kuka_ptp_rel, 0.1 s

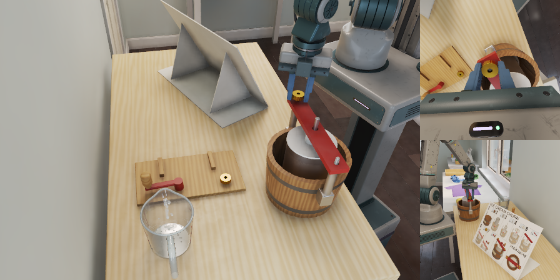R joints -42 12 -26 133 9 36 143, 389 107 225, 0 0 -100, -72 69 0, 28. Torso joints 595. Base. Camera 927 646 724, -36 -66 -66, -88 48 0

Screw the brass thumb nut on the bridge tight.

PTP_REL {A1 -1.84, A2 0.33, A3 -2.00, A4 -0.11, A5 0.73, A6 0.22, A7 10.31}
GRIP(42.2)
